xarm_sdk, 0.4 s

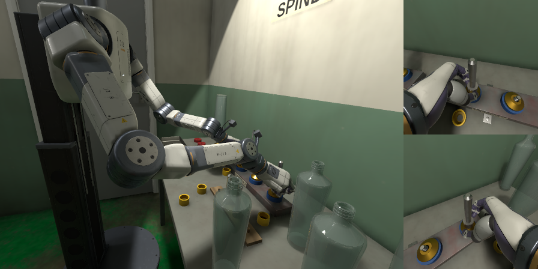R 670 -224 803, 35 45 -82, 79 -61 0, 40, tips 15 19 124, 24 74 125, 6 74 125, -10 40 66, -21 39 59. L 628 8 800, 38 -42 -83, -74 -68 0, 21, tips 15 -28 124, 24 -63 126, 6 -65 125, -10 -40 65, -21 -39 59. Base. Camera 304 -748 1166, 15 94 -30, 99 -15 4
right.set_servo_cartesian([670.5, -224.3, 803.0, 179.8, -34.5, 52.2])
right.set_gripper_position(352)
right.move_thumb(14.7, 19.5, 124.2)
right.move_index(23.9, 73.9, 124.9)
right.move_middle(6.3, 74.5, 125.2)
right.move_ring(-10.3, 40.5, 65.6)
right.move_little(-21.1, 39.4, 59.3)
left.set_servo_cartesian([628.5, 7.5, 799.5, 179.8, -34.2, -47.4])
left.set_gripper_position(190)
left.move_thumb(15.0, -27.6, 124.3)
left.move_index(23.9, -63.3, 125.7)
left.move_middle(6.4, -64.8, 125.2)
left.move_ring(-9.6, -40.2, 65.2)
left.move_little(-21.1, -38.9, 59.0)
base.move(0.0, 0.0, 0.0)

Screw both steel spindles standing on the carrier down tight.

right.set_servo_cartesian([669.4, -222.8, 803.0, 179.8, -34.5, 45.7])
right.set_gripper_position(356)
right.move_thumb(14.6, 18.7, 124.0)
right.move_index(24.0, 73.9, 124.9)
right.move_middle(6.3, 74.8, 125.3)
right.move_ring(-10.4, 40.4, 65.6)
right.move_little(-20.8, 39.4, 59.4)
left.set_servo_cartesian([628.5, 6.3, 798.8, 179.9, -34.2, -54.5])
left.set_gripper_position(50)
left.move_thumb(17.7, -51.6, 117.0)
left.move_index(22.3, -52.4, 122.2)
left.move_middle(5.9, -52.7, 121.0)
left.move_ring(-9.6, -40.3, 60.6)
left.move_little(-20.1, -39.3, 54.6)
